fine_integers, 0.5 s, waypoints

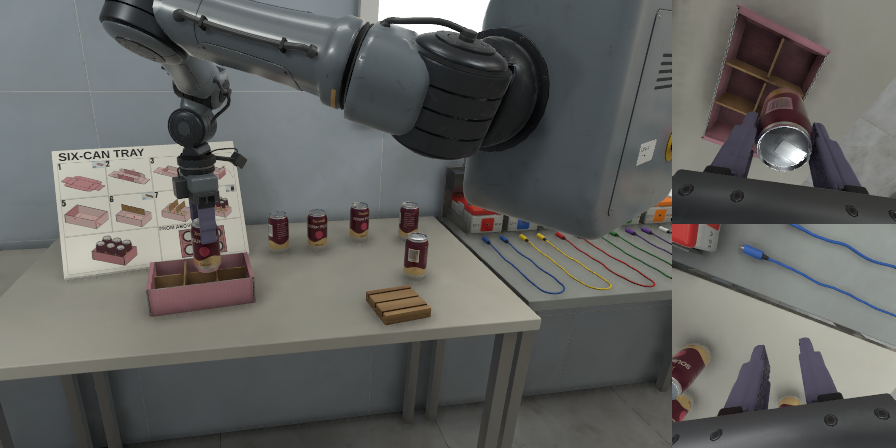R 339 -342 149, 1 0 -100, -100 -2 -1, 32. L 557 285 159, -1 -1 -100, -98 18 0, 52. Base. Camera -254 642 511, 70 -61 -36, -65 -76 2
33898,-34245,14871,-22393,21953,-28,3213,55679,28545,15922,20075,-24060,16,5211,0,0,0

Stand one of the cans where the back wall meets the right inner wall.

33885,-34240,14868,-22397,21956,-26,3213,58953,35557,16073,20523,-23807,-15,4365,6,-6,-1
